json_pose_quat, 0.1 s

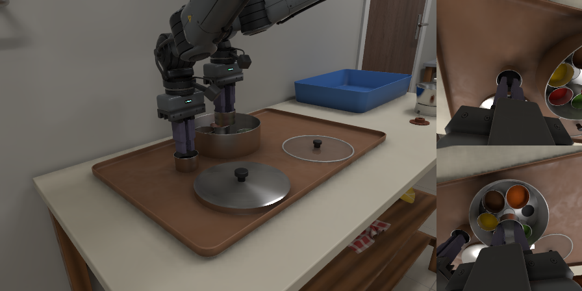R 299 24 103, 0 0 -100, 0 -100 0, 23. L 265 185 60, 0 0 -100, 0 -100 0, 13. Base. Camera -276 576 326, 69 -62 -37, -68 -73 -4
{"right": {"position": [0.299, 0.024, 0.103], "rotation": [0.001, 1.000, 0.000, 0.000], "gripper": 0.023}, "left": {"position": [0.265, 0.185, 0.060], "rotation": [0.000, -1.000, 0.000, 0.000], "gripper": 0.013}, "base": [0.000, 0.000, 0.000]}

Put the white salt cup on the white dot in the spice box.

{"right": {"position": [0.300, 0.024, 0.075], "rotation": [0.000, 1.000, 0.000, 0.002], "gripper": 0.024}, "left": {"position": [0.265, 0.185, 0.050]}}
